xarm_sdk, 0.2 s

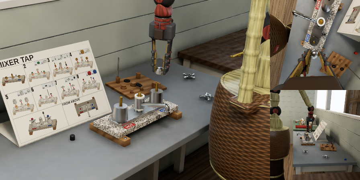R 423 148 193, 0 -1 -100, 85 53 -1, 32. Base. Camera -809 1242 810, 72 -57 -40, -60 -80 4
arm.set_servo_cartesian([423.2, 148.3, 192.5, -179.5, 0.6, 122.1])
arm.set_gripper_position(203)
base.move(0.0, 0.0, 0.0)

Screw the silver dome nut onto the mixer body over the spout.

arm.set_servo_cartesian([405.0, 202.8, 191.9, -179.6, 0.2, 122.7])
arm.set_gripper_position(2)
base.move(0.0, 0.2, 0.0)
